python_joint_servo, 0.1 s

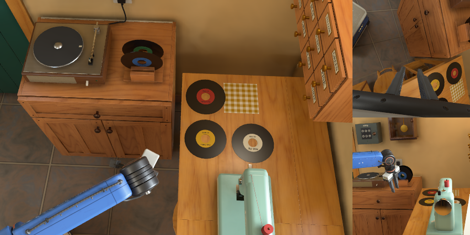R joints 12 -5 98 21 75 55, 828 -87 937, 27 30 -91, 89 29 36, 36. Camera 631 -438 2131, 30 32 -90, 73 -68 1
arm.servo_j([0.201, -0.091, 1.716, 0.368, 1.300, 0.954])
arm.gripper.move(0.036)

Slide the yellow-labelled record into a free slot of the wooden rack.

arm.servo_j([0.123, -0.020, 1.645, 0.198, 1.296, 0.834])
